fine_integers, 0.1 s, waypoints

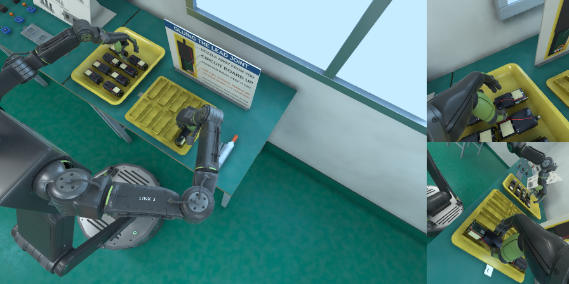R 439 -264 867, 1 1 -100, -3 100 1, 27, tips 15 25 124, 24 67 125, 6 67 125, -10 43 56, -22 42 51. L 603 175 862, -1 -34 -94, -100 3 0, 49, tips 14 -15 124, 24 -78 125, 6 -79 125, -10 -40 66, -22 -39 59. Base. Camera 145 -580 1797, 30 20 -93, 55 -84 0
43935,-26400,86701,-495,31289,161,2685,1504,2528,12401,2356,6728,12514,638,6698,12533,-998,4328,5583,-2176,4154,5063,60305,17517,86229,19951,-20596,3491,4879,1446,-1477,12429,2386,-7831,12501,639,-7880,12515,-981,-3988,6573,-2168,-3945,5908,0,0,0

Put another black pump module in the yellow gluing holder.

43935,-26400,86301,-491,31253,849,1224,1694,4127,11943,2259,5877,12303,573,5850,12217,-1009,4354,5564,-2139,4155,5062,60723,17791,85229,20052,-20581,3542,4776,1452,-1486,12431,2382,-7748,12498,633,-7794,12510,-988,-4074,6483,-2123,-3948,5832,4,36,0
